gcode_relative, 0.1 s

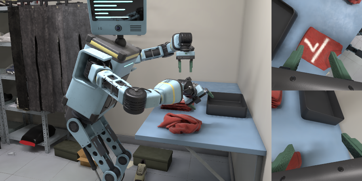R 608 -29 952, 46 70 -55, 77 0 64, 110. L 482 202 1086, 7 -16 -98, -94 -35 -1, 59. Base. Camera 646 -1427 1361, -29 93 -25, 96 29 0

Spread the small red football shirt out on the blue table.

T1 G91 G1 X-5.4 Y3.1 Z-11.4 A-4.0 B4.2 C-0.9 S110.0
